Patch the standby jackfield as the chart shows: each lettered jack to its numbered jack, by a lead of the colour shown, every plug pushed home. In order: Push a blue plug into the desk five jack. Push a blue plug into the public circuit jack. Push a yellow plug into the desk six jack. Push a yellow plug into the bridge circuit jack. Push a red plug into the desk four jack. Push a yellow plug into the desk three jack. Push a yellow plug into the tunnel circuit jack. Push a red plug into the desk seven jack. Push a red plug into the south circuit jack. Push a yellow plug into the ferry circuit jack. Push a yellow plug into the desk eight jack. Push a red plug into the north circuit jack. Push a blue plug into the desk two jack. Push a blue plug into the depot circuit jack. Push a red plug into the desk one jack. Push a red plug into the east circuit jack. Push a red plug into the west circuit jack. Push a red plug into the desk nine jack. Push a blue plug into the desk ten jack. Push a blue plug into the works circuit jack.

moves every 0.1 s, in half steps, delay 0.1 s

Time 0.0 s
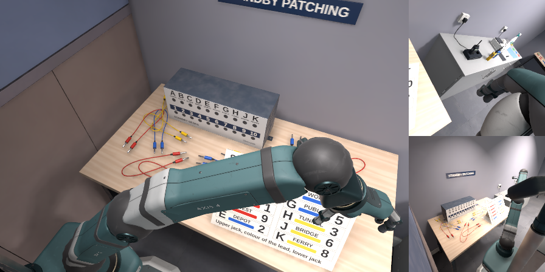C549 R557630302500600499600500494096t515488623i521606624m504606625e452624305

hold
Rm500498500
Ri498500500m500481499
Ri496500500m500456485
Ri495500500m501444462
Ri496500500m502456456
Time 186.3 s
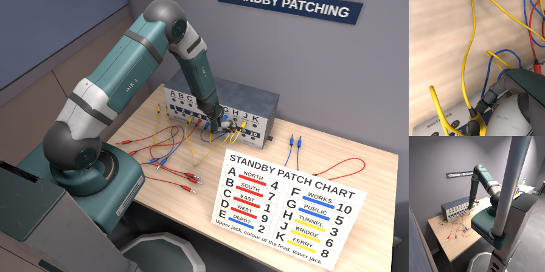C549 R513709434580558515440574532003t518533607i518556609m507545562e468574398

Rt502521488i504479486
R508498506t502523486i505478484
R503498497
R499498487
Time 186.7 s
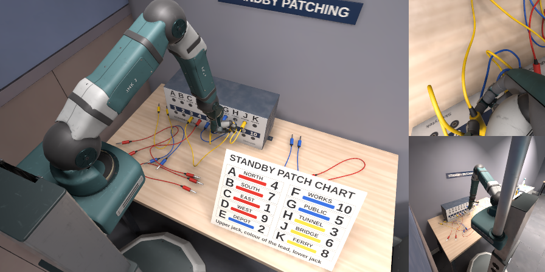C549 R513709434580558515441574532002t518533606i519556608m507545562e467574398

R497500489
R499500493t503519489i504480487
Rt502515492i503484491m500501499
Rt502511494i503487493
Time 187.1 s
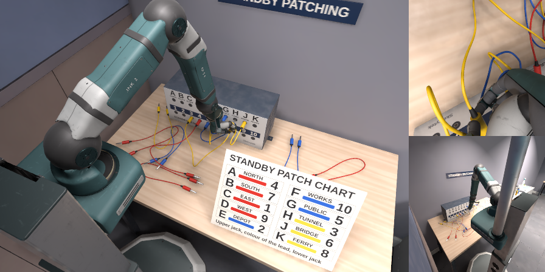C549 R513709433580558515441574532002t517534606i519556608m507545562e468573397

Rm500500499
Ri503487493m500499500
hold
R500500500497500503500
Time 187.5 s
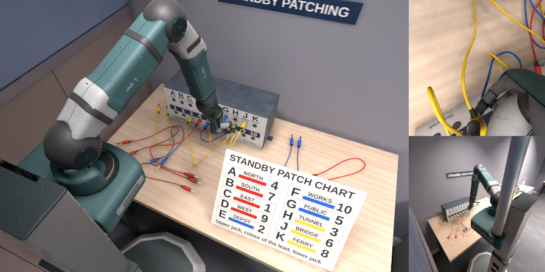C549 R513709433580558515441574532003t517533607i518557609m507546561e468573397

R500498500493496504500
R500498500490494507500
R499498501490494507500
R499500501491496506500
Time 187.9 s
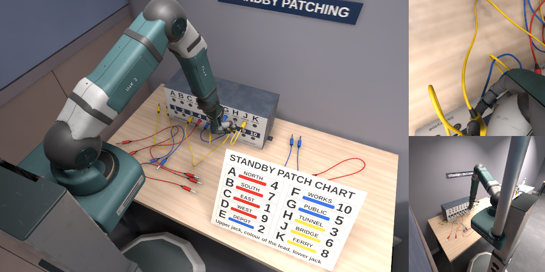C549 R513709433578561514438574527003t517533607i518557609m507545562e467573397

R501500501
hold
hold
hold
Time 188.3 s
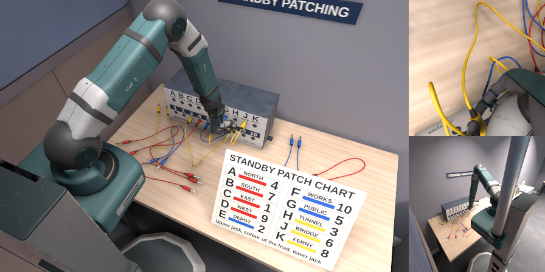C549 R513709433576563513436573523003t517533607i518557609m507545562e467573397

R497498500497502503500
R497496500496504507500
R499496501496506507500
R497496503496506507500
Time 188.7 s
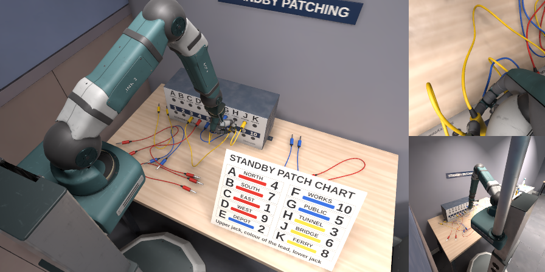C549 R512709433575566510434572523003t517533607i518557609m507545562e467573397

R497496503496506507500
R499496501496506507500
R499498501
hold
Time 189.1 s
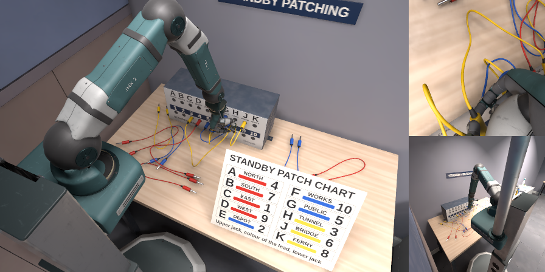C549 R511708433572569505432569524003t517533607i518557609m507545562e467573397

hold
hold
R503500503
R506500509
R507500513
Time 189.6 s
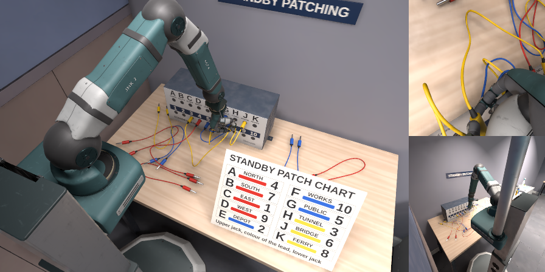C549 R512708433572569505432569524003t517533607i518557609m507545562e467573397

R507500513
Rt502513494i503486492m500500501
R503500506500500500500t502515492i503484490
Rt502517490i504482488
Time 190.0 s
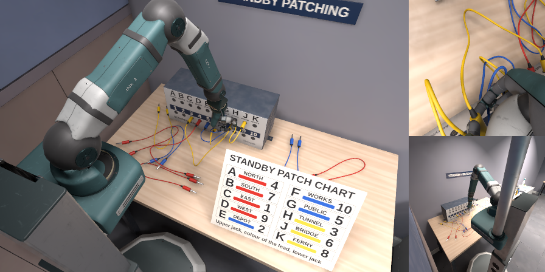C549 R512708435572569505432569523003t517533607i518557609m506545562e467574398

R503500503t502519489i504481487
Rt503521487i505479485
Rt503523485i505477483
R506500506
